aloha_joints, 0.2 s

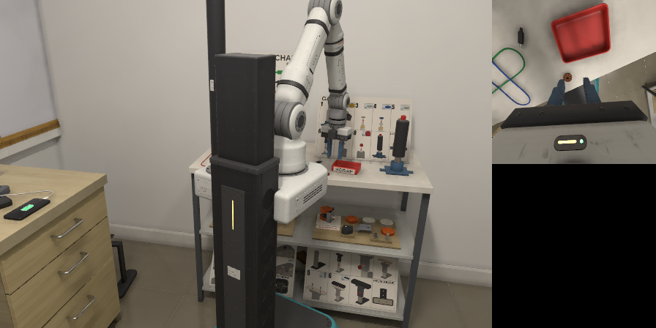R joints 0 32 126 0 22 0, 475 -2 86, 0 0 -100, -2 -100 0, 36. Torso joints 488. Base. Camera -992 -608 606, 76 55 -34, 58 -81 0
[0.007, 0.554, 2.205, 0.006, 0.385, 0.008, 0.32, 0.488, 0.000, 0.000, 0.000]

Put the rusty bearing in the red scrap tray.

[-0.032, 0.624, 2.246, 0.020, 0.274, 0.033, 0.32, 0.488, 0.000, 0.000, 0.000]
